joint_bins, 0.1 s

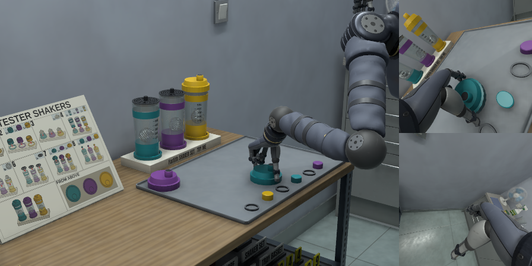R joints 100 19 -71 88 -116 98 -117, 589 -31 449, 0 0 -100, 100 0 0, 96, tips 15 -12 123, 21 106 124, 4 106 125, -13 107 122, -28 104 102. L joints -47 14 37 129 40 -56 -9, 246 420 32, 0 -1 -100, -99 -17 0, 96, tips 15 12 123, 24 -105 124, 6 -106 125, -10 -40 66, -21 -39 59. Torso joints 780. Base. Camera -1439 1007 738, 93 -21 -31, -22 -98 0

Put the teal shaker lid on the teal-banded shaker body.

128 128 128 128 128 128 128 255 128 128 128 128 128 128 128 128 128 128 128 128 128 128 128 128 128 127 127 127 129 128 255 127 123 129 128 134 129 128 132 128 128 128 128 128 128 128 128 128 128 128
